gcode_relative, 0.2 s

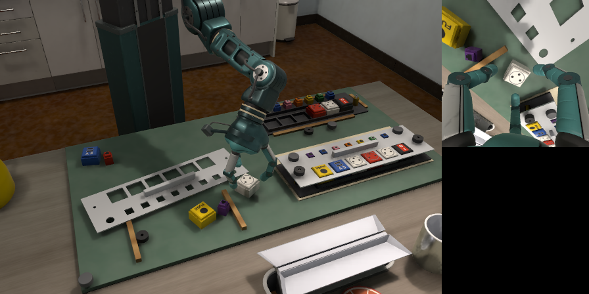R 406 -157 819, -1 1 -100, 0 100 1, 72, tips 0 -44 153, 38 22 152, -38 22 153. Base. Camera 827 -754 1457, -51 61 -61, 77 64 -1

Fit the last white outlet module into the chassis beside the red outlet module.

G91 G1 X-0.2 Y0.1 Z-1.4 A0.0 B0.0 C0.0 S71.6
